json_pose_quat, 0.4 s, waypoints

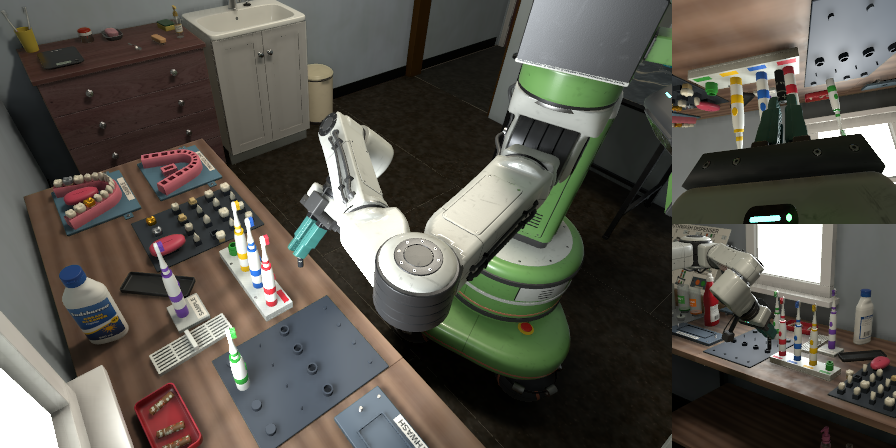R 591 -325 116, 66 -25 -71, 36 93 0, 10. Camera 1027 38 711, -61 -39 -68, -55 84 1
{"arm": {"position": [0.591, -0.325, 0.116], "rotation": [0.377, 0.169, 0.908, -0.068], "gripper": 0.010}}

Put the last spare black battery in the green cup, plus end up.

{"arm": {"position": [0.583, -0.479, 0.106], "rotation": [0.375, 0.169, 0.909, -0.068], "gripper": 0.000}}
